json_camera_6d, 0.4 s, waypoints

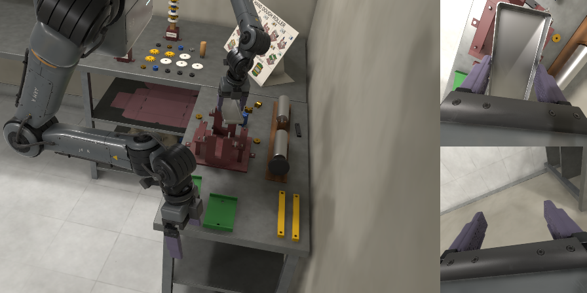R -79 206 1014, 6 81 58, 34 -56 75, 94. L 36 -142 1558, -13 63 77, 98 -2 19, 69. Base. Camera 1084, 10 -77 -62
{"right": {"position": [-0.079, 0.206, 1.014], "rotation": [-0.937, -0.152, 0.313, 0.343, -0.563, 0.752], "gripper": 0.094}, "left": {"position": [0.036, -0.142, 1.558], "rotation": [-0.134, -0.780, 0.611, 0.982, -0.022, 0.186], "gripper": 0.069}, "base": [0.000, 0.000, 0.000]}

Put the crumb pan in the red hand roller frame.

{"right": {"position": [-0.079, 0.206, 1.014], "rotation": [-0.941, -0.154, 0.301, 0.333, -0.565, 0.755], "gripper": 0.094}, "left": {"position": [0.020, -0.123, 1.601], "rotation": [0.157, -0.760, 0.631, 0.985, 0.166, -0.045], "gripper": 0.064}, "base": [0.000, 0.000, 0.000]}
